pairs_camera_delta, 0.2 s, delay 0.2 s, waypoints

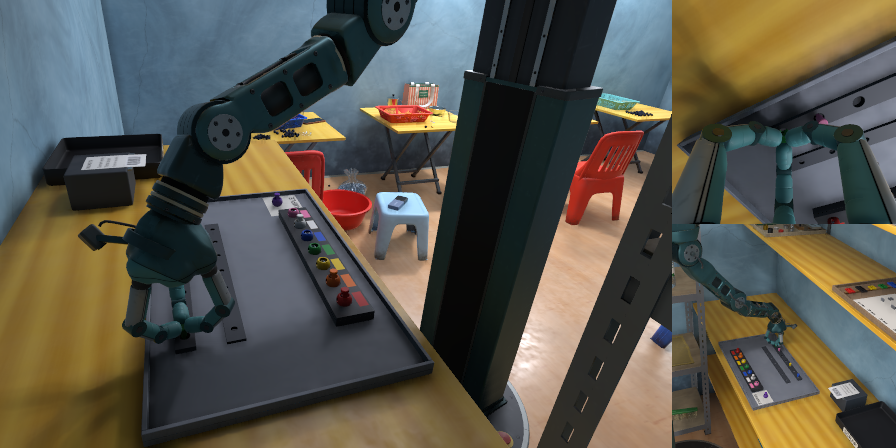R -186 129 532, -5 89 46, 59 -35 73, 6, tips 0 -12 136, 10 6 137, -10 6 136. Base. Camera 394, 5 -89 -46

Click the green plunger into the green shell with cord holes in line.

position x=+0 y=-3 z=-2 rotation rx=-0.1 ry=+0.0 rz=+0.0 grip=-6 thumb thumb_x=+0 thumb_y=+6 thumb_z=-4 index index_x=-8 index_y=-5 index_z=-6 middle middle_x=+8 middle_y=-5 middle_z=-6 | base forward=+0 left=+0 turn_left=+0.0
